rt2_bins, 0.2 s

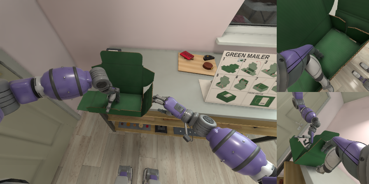R 381 -65 888, 41 61 -68, 38 56 73, 55, tips 15 12 124, 24 82 125, 6 82 126, -10 40 66. L 388 175 840, -46 10 -88, -86 20 47, 96, tips 15 19 120, 22 -95 127, 6 -97 125, -10 -40 66. Base. Head 5 55. Camera 115 6 1383, 57 5 -82, 9 -100 0

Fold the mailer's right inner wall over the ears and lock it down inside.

0 135 132 128 130 128 144 108 128 128 128 128 128 128 128 128 128 128 128 128 128 128 128 128 128 128 0 128 128 128 128 128 128 128 128 128 128 128 128 128 128 128 128 128
